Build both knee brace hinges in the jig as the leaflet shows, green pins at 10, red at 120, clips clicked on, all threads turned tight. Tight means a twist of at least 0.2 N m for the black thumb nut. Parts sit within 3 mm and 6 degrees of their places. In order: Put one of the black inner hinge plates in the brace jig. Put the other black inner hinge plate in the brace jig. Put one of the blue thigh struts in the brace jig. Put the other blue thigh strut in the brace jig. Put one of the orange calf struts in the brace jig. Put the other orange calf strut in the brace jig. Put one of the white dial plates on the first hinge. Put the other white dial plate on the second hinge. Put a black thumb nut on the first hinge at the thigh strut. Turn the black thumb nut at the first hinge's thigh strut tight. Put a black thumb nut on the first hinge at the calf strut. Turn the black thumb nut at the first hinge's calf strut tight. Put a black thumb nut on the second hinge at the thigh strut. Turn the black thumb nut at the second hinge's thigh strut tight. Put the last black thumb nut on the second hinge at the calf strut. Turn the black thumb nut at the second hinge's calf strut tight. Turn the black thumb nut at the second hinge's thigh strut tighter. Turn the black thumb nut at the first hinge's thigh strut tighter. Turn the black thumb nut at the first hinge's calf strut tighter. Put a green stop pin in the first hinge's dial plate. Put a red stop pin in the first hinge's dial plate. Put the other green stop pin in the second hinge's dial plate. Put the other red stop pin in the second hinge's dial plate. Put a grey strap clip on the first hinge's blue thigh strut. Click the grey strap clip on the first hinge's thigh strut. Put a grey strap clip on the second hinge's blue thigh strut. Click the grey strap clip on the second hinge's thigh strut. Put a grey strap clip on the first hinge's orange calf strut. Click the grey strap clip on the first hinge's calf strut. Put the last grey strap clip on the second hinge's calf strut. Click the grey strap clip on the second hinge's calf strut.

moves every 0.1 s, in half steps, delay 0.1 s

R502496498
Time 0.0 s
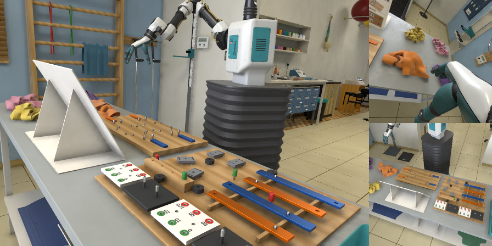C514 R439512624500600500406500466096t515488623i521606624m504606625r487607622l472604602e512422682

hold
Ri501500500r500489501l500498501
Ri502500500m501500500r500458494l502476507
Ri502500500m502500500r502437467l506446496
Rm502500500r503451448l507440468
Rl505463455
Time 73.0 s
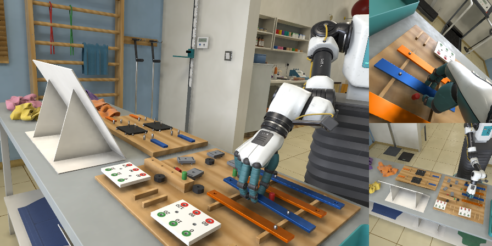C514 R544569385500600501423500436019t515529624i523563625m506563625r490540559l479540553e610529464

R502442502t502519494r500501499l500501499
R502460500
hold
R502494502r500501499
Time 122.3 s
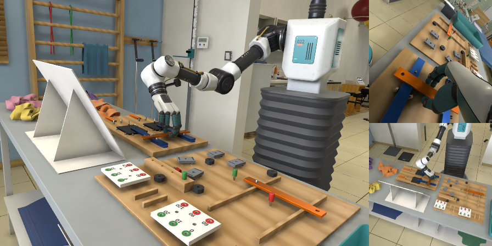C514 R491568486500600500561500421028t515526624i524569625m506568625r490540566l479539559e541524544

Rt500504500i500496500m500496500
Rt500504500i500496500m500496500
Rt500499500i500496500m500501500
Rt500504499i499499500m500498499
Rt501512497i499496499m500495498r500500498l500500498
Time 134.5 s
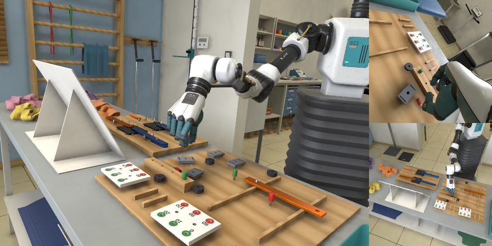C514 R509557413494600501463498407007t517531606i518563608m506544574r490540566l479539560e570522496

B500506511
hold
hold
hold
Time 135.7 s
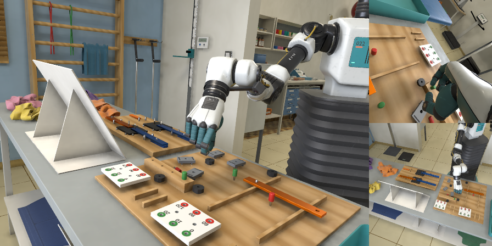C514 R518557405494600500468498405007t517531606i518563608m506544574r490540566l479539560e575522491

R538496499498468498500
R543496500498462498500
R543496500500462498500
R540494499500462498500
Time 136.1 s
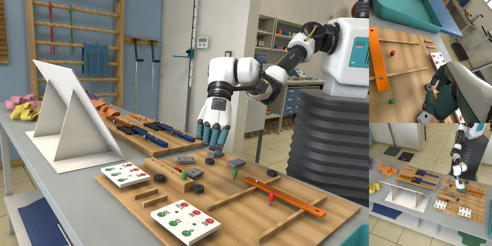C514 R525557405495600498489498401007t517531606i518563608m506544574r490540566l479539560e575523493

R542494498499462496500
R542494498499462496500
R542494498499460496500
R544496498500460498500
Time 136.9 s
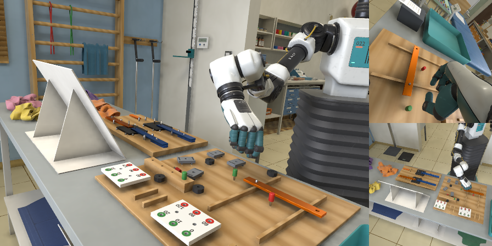C514 R541557404499600497541498409007t517531606i518563608m506544574r490540566l479539560e575521490

R540498499502464498500
R531512501500474498500
R520528500500484498500
R511538502
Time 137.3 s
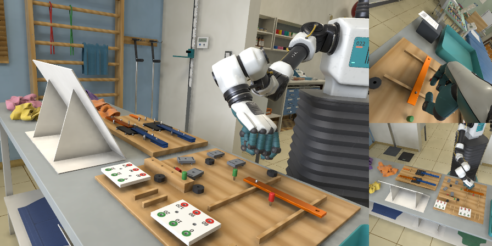C514 R548558403501600498561497421007t517531606i518563608m506544574r490540566l479539560e577518485

R504534501
R503520504500500500500
hold
hold
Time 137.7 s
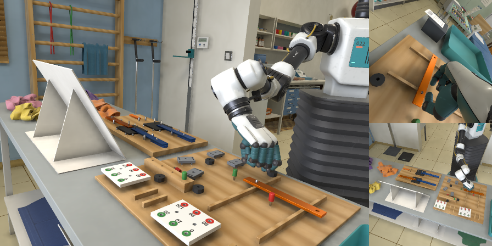C514 R549565403502600498563497423007t517531606i518563608m506544574r490540566l479539560e578519484

R502496502
hold
hold
R503508504
R503522504500498502500
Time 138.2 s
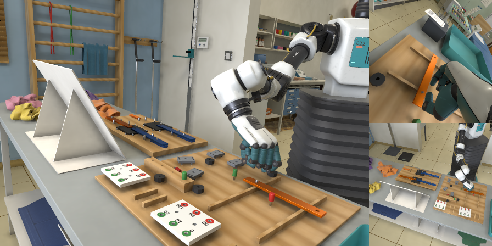C514 R549565403502600498563497423007t517531606i518563608m506544574r490540566l479539560e578518484

R503528506
R502522502
R502518502
R502514502
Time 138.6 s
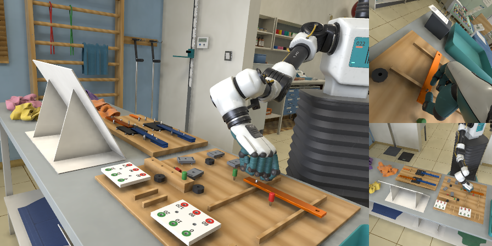C514 R549571403502600498564498423007t517531606i518563608m506544574r490540566l479539560e579519483

R503508504
R503504504
R503500504
hold
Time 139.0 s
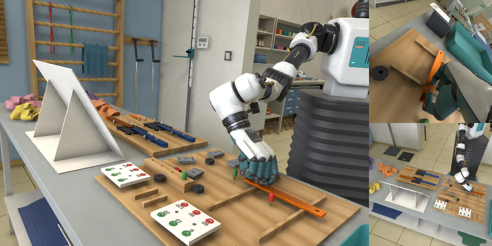C514 R549574403501600498564498423007t517531606i518563608m506544574r490540566l479539560e580518483

hold
Rt500504500i501495500
hold
Rt500504500i501495500
Ri500495500
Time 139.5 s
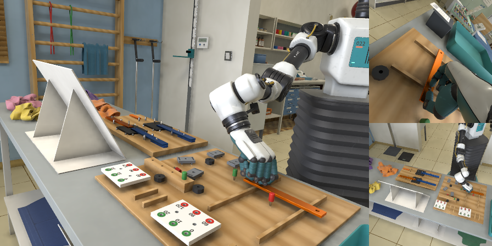C514 R549574403501600498564498423002t517534606i519559608m506544574r490540566l479539560e580518483

R502496502t500502500i500495500
Rt500497500i500499500
Rt500499499i500499498r500500499l500500499
Rt501503498i501496497m500500498r500500497l500500498
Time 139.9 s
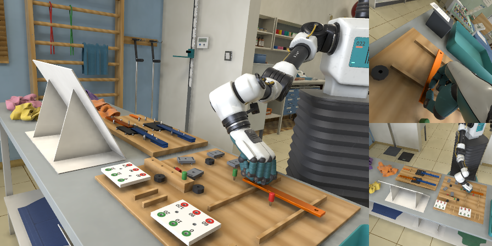C514 R549574403501600498564498423000t517535606i519555608m506544574r490540566l479539560e580518483

Rt501505498i501495498m500500497l501500497
Rm500500497r500500497
Rt500505498i500495498m500500497r500500497l501500497
Rt500506497i501495497m500500497r500500497
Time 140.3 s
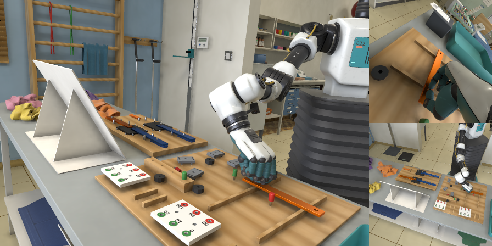C514 R549573403501600498564498423000t518536606i519553607m507544570r490540562l479539556e580518483

R503494504t500507497i501494497m500500497r500500497l500500498
R505490503502500502500t501508497i502493497m500500497l500501498
R504486501507500505500t501508496i502492496m500500497r500501498
R504480499507500507500t501509495i501491495m500500497r500501498l500501498
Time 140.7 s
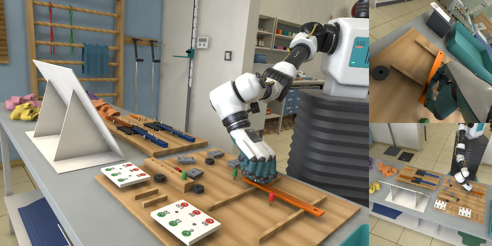C514 R549573403501600499564499423000t518537606i521553608m507544567r490540560l479540554e580518483

R506472499510500510500
R508466499515500514500t500507497i497493496m500501498r499501498l500501498
R509460494519500517500t501505498i496495497
R511456492522500518500r500501499l500501499
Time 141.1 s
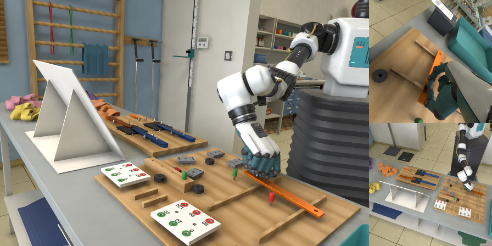C514 R549568403493599508564510424000t516537606i521553608m507544564r490541557l479541552e582517480

R513458494522502518500i501495497r500502499
R516462497519506517500t502506497i501495496
R519472503516510511500i501494496m500500499
R522480508509514506500
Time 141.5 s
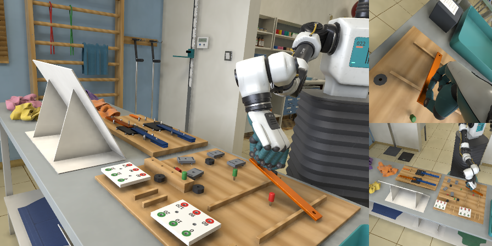C514 R551561402483596522559528425000t518536607i519553608m507545563r490543556l478542551e587513473

R521488514505516503500t501507496
R523494516502518502500
R521498516500518500500
R519504517495516497500
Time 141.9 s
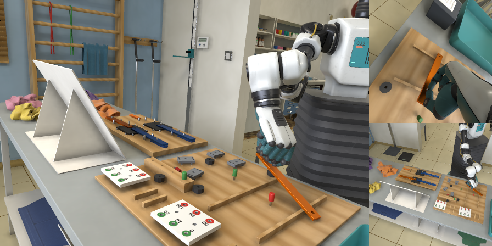C514 R555560404483595527550532419000t518536606i519553608m507545563r490543556l478542551e590518475

R513512516491512494500i502493495
R504520513484506493500t501508496
R500524512482502491500
R496526513480500489500t500506497i499494496
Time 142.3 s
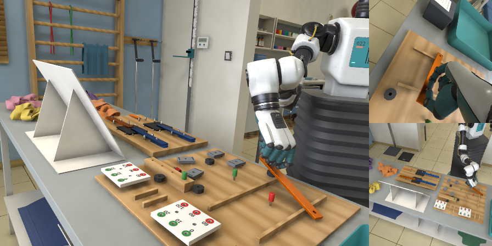C514 R557563407489597521545523414000t519536607i522553608m507545563r490543556l478542551e589525482

R498528511479500487500t500505498i498495497
R498530511477500488500i499495496
R497528509478500490500i500495497m500500501
R499526506482500491500t500504498
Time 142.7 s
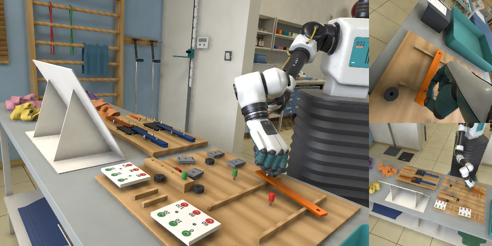C514 R556570408497600507546507412000t518539606i520550606m507545563r490543556l478542551e584530491

R501518504486500492500t500504498i501496499
Rt500506497i501495498
Rt501507497i501494497m500500499
Rt501508496i501493496
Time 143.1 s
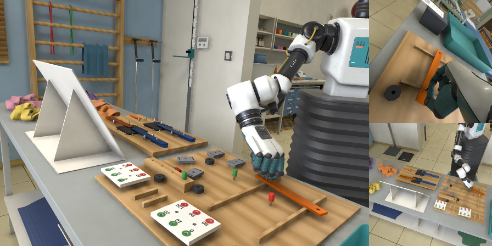C514 R556573408501600499547499412000t518539606i520550607m507545562r490543556l478542551e582533497

R502496502t501509496
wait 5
Rt501506497i501496497m500500502r500499501l500500501
Rt500498500i499505499m500497504r500498504l501498503
Rt500490500i498514501m500499506r500498507l501497505
Rt500488501i498514501m500499506r500499504l500499504
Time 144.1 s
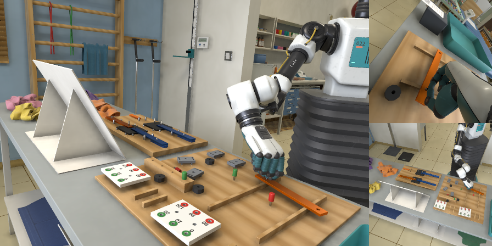C514 R556573408501600499547499412000t518537606i519556607m507542567r490541560l479540554e582532497

Rt500491501r500500502l500499503
Rm499501506r500500502
Rl500500502
Rt500501500m500501503r500500502l501500502
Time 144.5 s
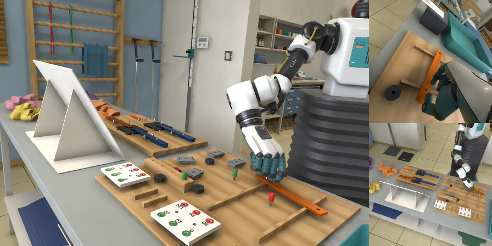C514 R556573408501600499547499412011t518528607i518565607m506543573r490541563l478539557e582533497

Rr500500502
Rl500500502
R502490502
R502480502i500499500
R502464502
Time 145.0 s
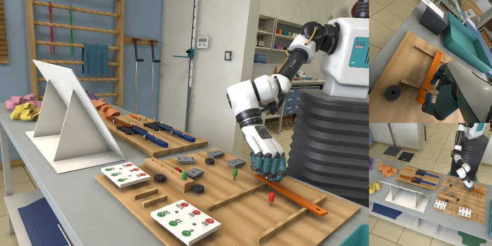C514 R556572408501600499547499412010t518529607i518565608m506544574r490541566l478539560e582532497

R502448502
R502440500
R500440500502500502500
R502456502
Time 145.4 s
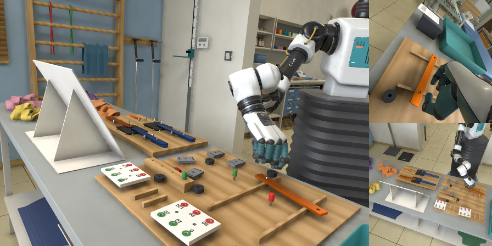C514 R556561408500600499547499412010t518530607i518565608m506544574r490541566l478539560e579530496

R502478502
R502492502
hold
hold
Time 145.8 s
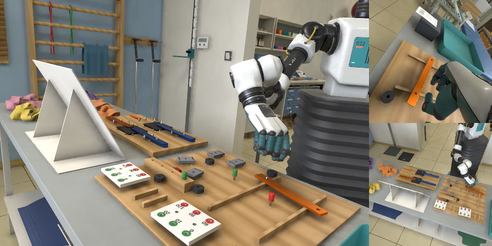C514 R556559408500600500547500412010t518530607i518565608m506544574r490541566l478539560e579530496

Ri500500501
Rt500496506i499506508m499500506
Rt500483515i500519516m499504524
Rt501469517i502532515m498528544
Rt498466509i504529507m500552541
Rt498476501i506519500m500550523
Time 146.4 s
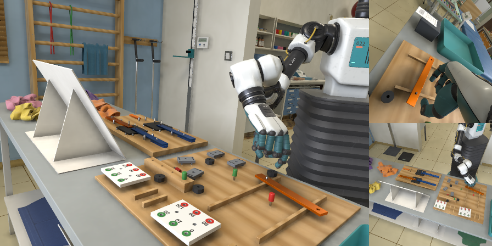C514 R556559408500600500547500412041t518512622i517586624m505549602r490541566l478539560e579530496

Rt498488499i505509499m503536506
Rt499495499
hold
hold
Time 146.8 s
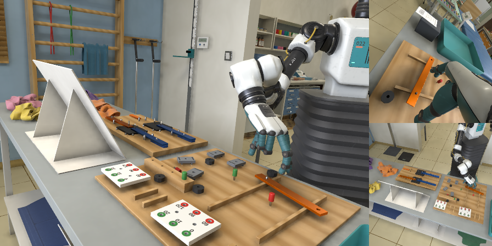C514 R556559408500600500547500412096t516488623i524606624m506604626r490541566l478539560e579530496

R506498499500508500500t500513502i500491501m500492500
R507498495500518500500t500517502i500488501m500489500
R511500492500530500500i500489500m500489500
R510500490500538500500t499510499i500491499m500489499
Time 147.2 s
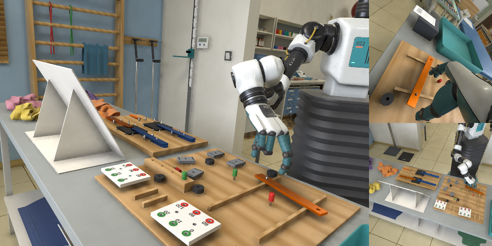C514 R556559407500600500542500409084t516499625i524596626m507598626r490541566l478539560e580531496

R512500488500542500500t499509500i500490500m500488500
R512498488500542500500t500512500i500489500m500488500
R512500488500542502500t500512500i500488500m500488500
R512500488500540502500t500509500i500489500m500488500
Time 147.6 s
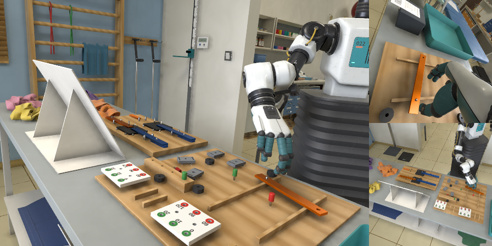C514 R558560405501600500516500401057t515512625i524583626m506584625r490541566l478539560e585535497

R512500486500540500500t500500499i500498500m500498500l501500499
R512500488500542500500t501506499i500496499m500496499r500500499l501500498
R512500488500542500500t500500499i500498500m500499500r500499501l501500500
R512500488500542500500t500507499i500495499m500495499r500500499l500500499
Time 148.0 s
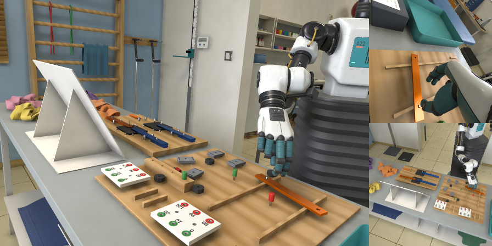C514 R560560402501600500487500401041t515519624i524574625m507575625r490541565l479539559e593538494

R510498486500542500500t500500501i500499500m500498500r500500501l500500501
R512498486502542502500t500505500i500498500m500498500r500500499l500501500
R512498486500540502500t500498501i500501501m500501501r500500501l500500501
R512500488500540500500
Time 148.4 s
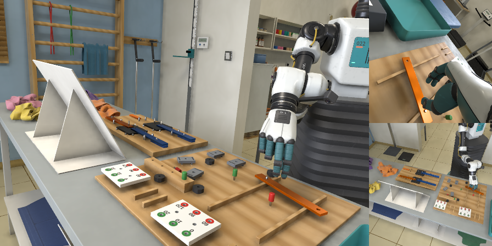C514 R562561399501600500456501410032t515524624i524570625m506571625r490540565l479539559e603539489

R512500490500540500500i500501500
R512500488500542500500t500499500
R512500488500542502500
R512500488500542500500
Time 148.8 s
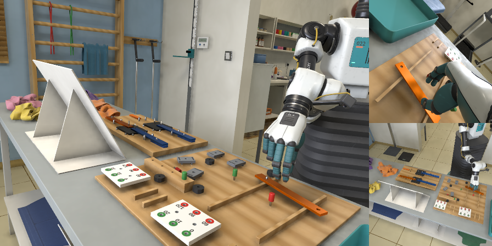C514 R564561396502600500435501424035t515522625i524571625m506572626r490540566l479539560e608538485

R512498488500540500500
R510498488500540500500
R510500490500532502500
R509500492500524502500
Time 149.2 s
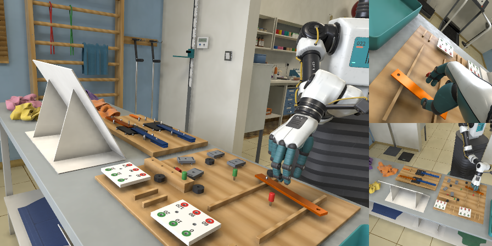C514 R565562394502600499417501445035t515522625i524572625m506572626r490540566l479539560e614535480

R506498497500512500500
hold
hold
hold
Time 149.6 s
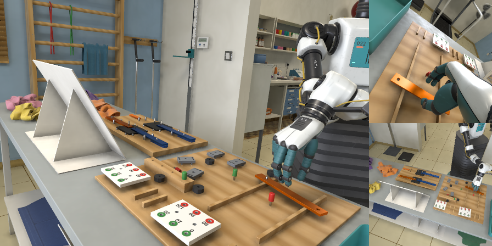C514 R566563392502600499411501455035t515522625i524572625m506572626r490540566l479539560e615533477

R502510502500500502500
R502526502503502504500
R503534504
R502532502
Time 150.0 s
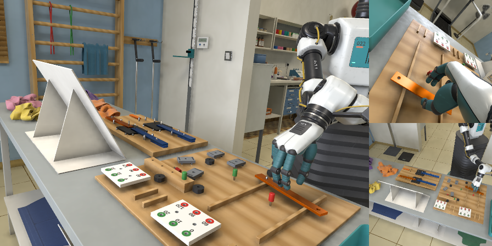C514 R566567393500600501411501455035t515522625i524572625m506572626r490540566l479539560e616533478

R502526502
R502520502
R502508502
hold
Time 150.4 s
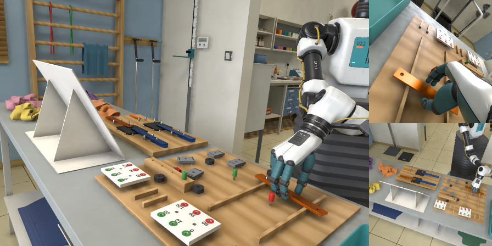C514 R566572393500600501411501455035t515522625i524572625m506572626r490540566l479539560e616534478

hold
Rt500506500i500495500m500494500
hold
Rt500505500i500495500m500494500
Rt500505500i500495500m500494500
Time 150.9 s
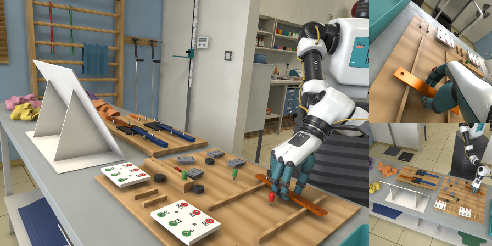C514 R566572393500600501411500455027t515526625i524568625m506568626r490540566l479539560e616534479

Rt500505500i500495500m500494500
Rt500500499i500495500m500499500
Rt500505498i500498499m500497498
R502496502t501514496i499496498m499494497r500500497l500500498
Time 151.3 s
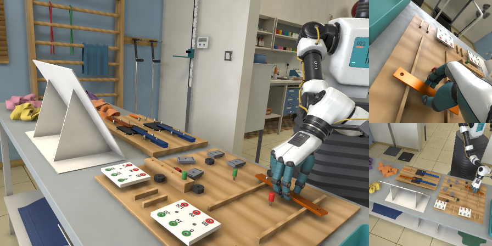C514 R566572393500600501411500455021t515527625i524564626m507564626r490540566l479539560e616534479

Rt502521494i499493497m499491496l501500497
Rt502521493i499491497m499491496r500500497
Rt502520494m500490496r500500497l501501497
Rr500500497
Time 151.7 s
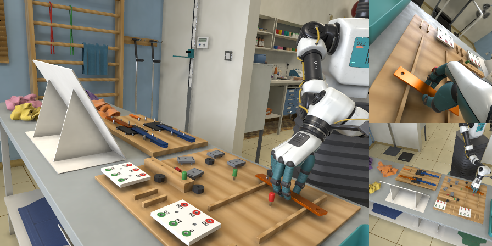C514 R566572393500600501411500455019t515530624i524564625m506564625r490540563l479539557e616534479

Rr500500497l500500498
R502490502i498491497r500500497l500500498
R502480502
R502458502r500501497l500501498
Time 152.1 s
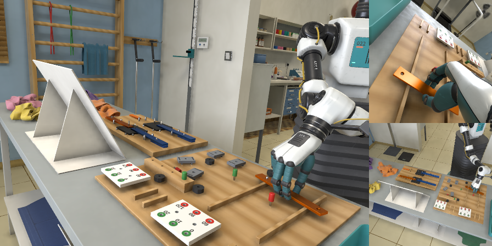C514 R566572393500600501411500455019t515530624i524564625m507563625r490540560l479539554e616534479

R502438502
R502424500
R502428502r499501499l500501499
R502450502
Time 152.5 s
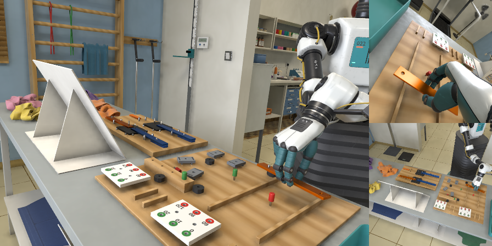C514 R566562393500600500411500455019t515530624i523564625m507563625r491541557l479540552e616533477

hold
Rr500502499l500501499
hold
hold
B499498497
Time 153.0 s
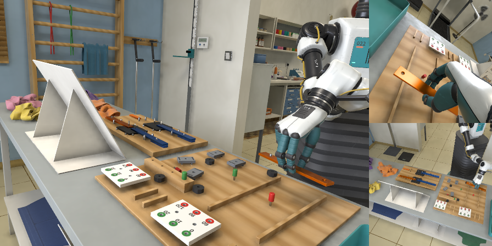C514 R566556393500600501411500455019t515530624i523564625m507563625r490543556l478542551e616531475

B497494487
B494487472
B490479456
B486473443
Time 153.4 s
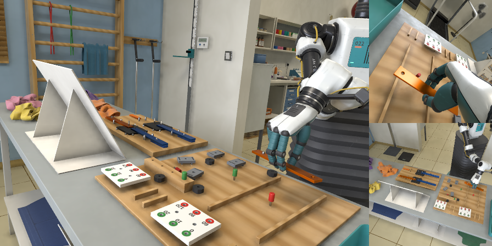C514 R560556398500600501409500459019t515530624i523564625m507563625r490543556l478542551e611531479

B483469435
B481466427
B481465424
B481465424
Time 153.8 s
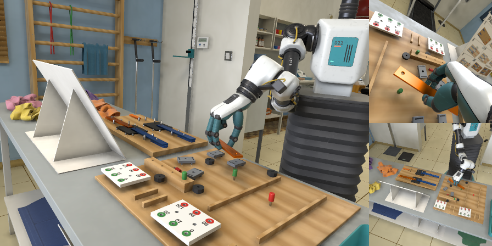C514 R526556430500600501403501476019t515530624i523564625m507563625r490543556l478542551e592531501

B482467429
B484470436
R506494497500500502500 B487475445
B490481459
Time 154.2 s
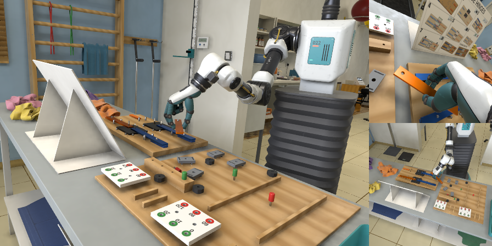C514 R497556473501600500400501496019t515530624i523564625m507563625r490543556l478542551e576531528

B493487473
R504496497 B497494488
hold
hold
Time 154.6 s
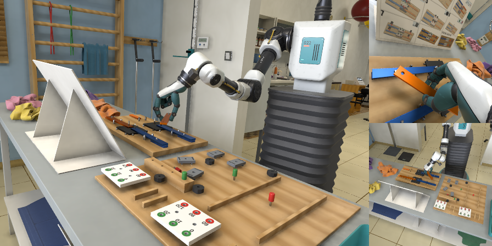C514 R487556493500600500400500505019t515530624i523564625m507563625r490543556l478542551e571531540

hold
hold
hold
hold
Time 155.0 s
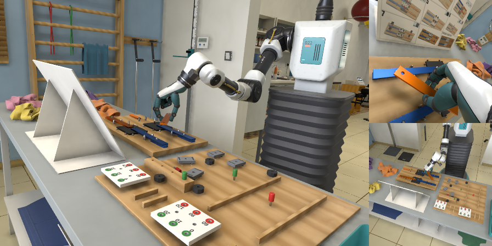C514 R487556492500600501400500505019t515530624i523564625m507563625r490543556l478542551e571531540

hold
hold
R493494518500492500500
R483494540500484500500t501519494
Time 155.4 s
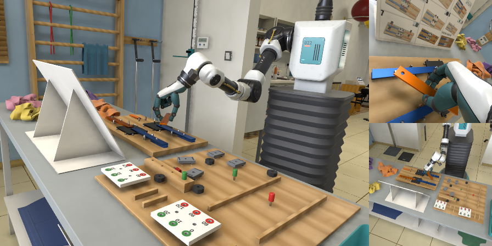C514 R487556492500600501400500505019t515530624i523564625m507563625r490543556l478542551e571531540

R467496567500472500500
R461496584500464500500
R454496594500460500500
R454496594500460500500
